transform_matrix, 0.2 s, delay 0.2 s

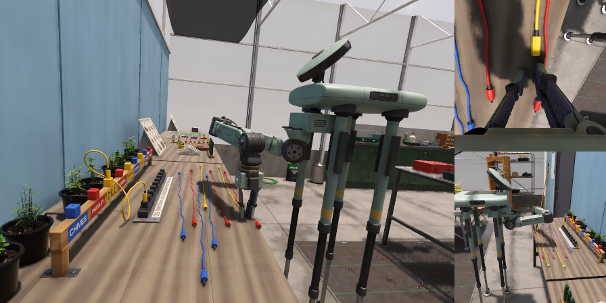R 494 276 840, 0 2 -100, -98 -19 0, 18. Base. Camera 682 1023 1174, -14 -98 -16, -99 13 8
matrix: 0.194 -0.981 -0.005 0.494 -0.981 -0.194 0.023 0.276 -0.024 0.000 -1.000 0.840; gripper: 0.018
base: 0.000 0.000 0.000

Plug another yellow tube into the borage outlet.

matrix: 0.194 -0.981 -0.005 0.495 -0.981 -0.194 0.023 0.229 -0.024 0.000 -1.000 0.840
